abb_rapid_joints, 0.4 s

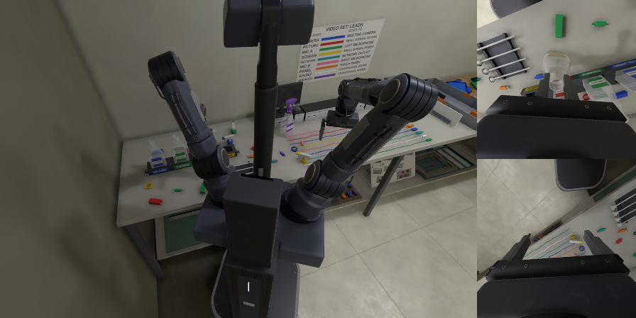R joints -3 -1 1 118 -22 66 13, 332 -252 319, 0 0 -100, 0 100 0, 110. L joints 10 9 -17 130 -28 35 4, 293 340 181, 0 0 -100, -14 99 0, 26. Torso joints 578. Base. Camera -536 -69 970, 70 20 -69, 24 -97 -3
T_ROB_R: MoveAbsJ [-2.7,-1.2,1.2,118.0,-22.0,66.2,13.4], vmax, fine, tool0;
T_ROB_R: g_MoveTo 110.0;
T_ROB_L: MoveAbsJ [10.2,9.4,-16.7,130.1,-27.6,34.7,3.7], vmax, fine, tool0;
T_ROB_L: g_MoveTo 26.0;
Set_torso [577.7];
Set_base [0.0,0.0,0.0];

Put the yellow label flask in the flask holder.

T_ROB_L: MoveAbsJ [7.8,2.8,-15.0,127.7,-25.9,44.6,3.8], vmax, fine, tool0;
T_ROB_L: g_MoveTo 16.0;
